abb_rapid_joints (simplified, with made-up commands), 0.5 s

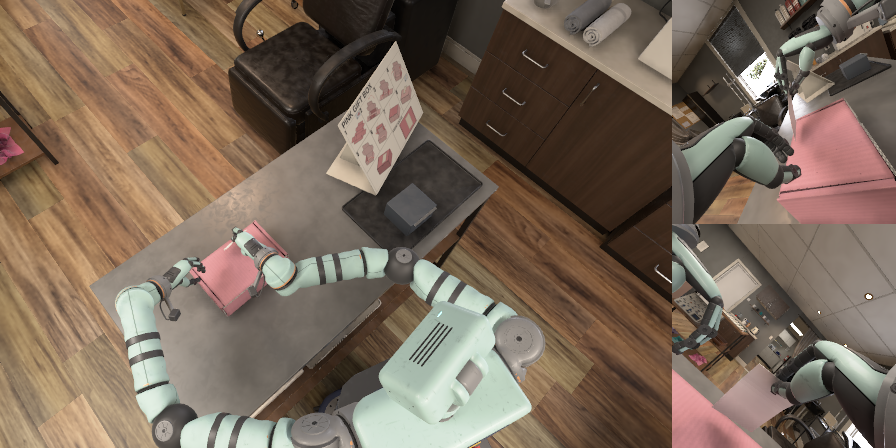R joints 94 -2 -70 58 21 -69 103, 613 241 195, 63 22 -74, 70 24 67, 0, tips 13 36 104, 18 42 105, 4 44 105. L joints 49 70 -28 69 144 -75 -26, 580 365 141, 6 -39 -92, -69 65 -33, 13, tips 13 -26 104, 18 -53 105, 4 -52 105. Torso joints 238. Base. Camera 67 247 1252, 41 -23 -89, -41 -91 4
T_ROB_R: MoveAbsJ [93.8,-1.8,-70.4,58.0,20.9,-68.8,103.3], v10, fine, tool0;
T_ROB_R: g_MoveTo 0.0;
T_ROB_R: Set_thumb [12.5,35.9,103.7];
T_ROB_R: Set_index [17.9,41.7,105.3];
T_ROB_R: Set_middle [4.3,43.8,104.7];
T_ROB_L: MoveAbsJ [48.5,69.5,-28.1,68.8,144.5,-74.9,-26.2], v10, fine, tool0;
T_ROB_L: g_MoveTo 13.3;
T_ROB_L: Set_thumb [12.5,-26.5,104.4];
T_ROB_L: Set_index [17.7,-52.6,105.2];
T_ROB_L: Set_middle [3.8,-52.1,104.9];
Set_torso [237.9];
Set_base [0.0,0.0,0.0];

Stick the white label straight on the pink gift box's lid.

T_ROB_R: MoveAbsJ [95.0,-3.7,-74.1,54.3,22.3,-70.2,112.9], v30, fine, tool0;
T_ROB_R: Set_thumb [20.4,65.9,85.7];
T_ROB_R: Set_index [15.0,19.5,92.1];
T_ROB_R: Set_middle [4.4,32.7,97.9];
T_ROB_L: MoveAbsJ [48.5,69.6,-28.1,68.9,144.5,-74.9,-26.1], v10, fine, tool0;
T_ROB_L: g_MoveTo 13.4;
T_ROB_L: Set_thumb [12.6,-26.2,104.4];
T_ROB_L: Set_index [17.7,-52.9,105.3];
T_ROB_L: Set_middle [3.8,-52.3,105.0];
